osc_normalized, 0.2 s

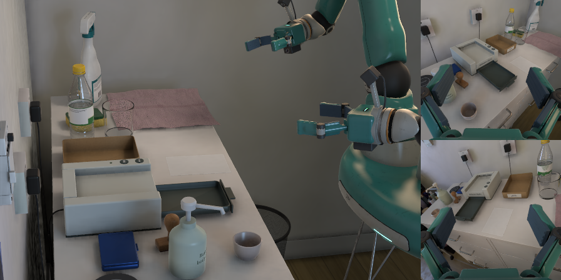R 284 -452 263, 95 27 -14, 23 -93 -27, 96. L 428 62 297, 60 -79 -15, -80 -60 -2, 96. Camera 1052 1075 804, -35 -83 -43, -93 37 4

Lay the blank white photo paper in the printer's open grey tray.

[0.000, 0.000, 0.000, 0.000, 0.000, 0.000, -1.00, 0.000, 0.000, 0.000, 0.000, 0.000, 0.000, -1.00]
